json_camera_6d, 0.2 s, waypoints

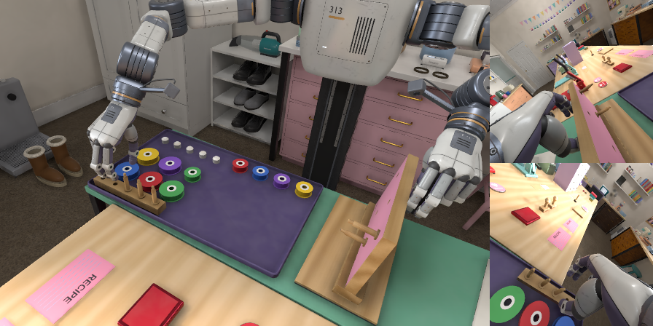R -269 8 698, -6 80 60, -47 51 -72, 45, tips 15 17 124, 24 77 125, 6 77 126, -10 40 66, -21 39 60. L 296 67 555, -31 85 42, 43 -27 86, 46, tips 15 -16 124, 24 -77 125, 7 -77 125, -10 -40 66, -21 -39 59. Base. Camera 535, 6 -79 -60
{"right": {"position": [-0.269, 0.008, 0.698], "rotation": [0.879, 0.326, -0.347, -0.473, 0.509, -0.720], "gripper": 0.045, "thumb": [0.015, 0.017, 0.124], "index": [0.024, 0.077, 0.125], "middle": [0.006, 0.077, 0.126], "ring": [-0.010, 0.040, 0.066], "little": [-0.021, 0.039, 0.060]}, "left": {"position": [0.296, 0.067, 0.555], "rotation": [-0.846, -0.449, 0.286, 0.432, -0.265, 0.862], "gripper": 0.046, "thumb": [0.015, -0.016, 0.124], "index": [0.024, -0.077, 0.125], "middle": [0.007, -0.077, 0.125], "ring": [-0.010, -0.040, 0.066], "little": [-0.021, -0.039, 0.059]}, "base": [0.000, 0.000, 0.000]}

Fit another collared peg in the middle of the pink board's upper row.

{"right": {"position": [-0.268, 0.008, 0.698], "rotation": [0.878, 0.325, -0.352, -0.475, 0.506, -0.720], "gripper": 0.044, "thumb": [0.015, 0.017, 0.124], "index": [0.024, 0.077, 0.126], "middle": [0.006, 0.077, 0.126], "ring": [-0.010, 0.040, 0.065], "little": [-0.021, 0.039, 0.060]}, "left": {"position": [0.296, 0.068, 0.555], "rotation": [-0.849, -0.451, 0.276, 0.423, -0.267, 0.866], "gripper": 0.047, "thumb": [0.015, -0.015, 0.124], "index": [0.024, -0.078, 0.126], "middle": [0.007, -0.077, 0.125], "ring": [-0.010, -0.040, 0.066], "little": [-0.021, -0.039, 0.059]}, "base": [0.000, 0.001, 0.000]}
